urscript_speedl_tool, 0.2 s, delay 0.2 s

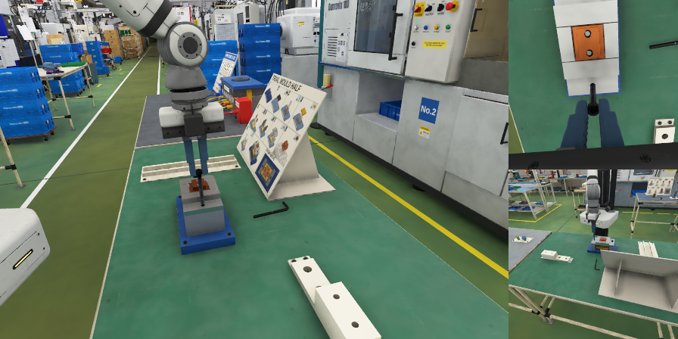R -118 242 564, 1 100 -1, 96 -1 27, 12. Base. Camera 405, -2 40 91, 100 4 0

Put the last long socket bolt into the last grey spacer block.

speedl(in_tool([0.000, 0.002, 0.026, 0.00, 0.00, 0.00]), a=5)
rq_move(255)
set_base([0.000, 0.000, 0.00])
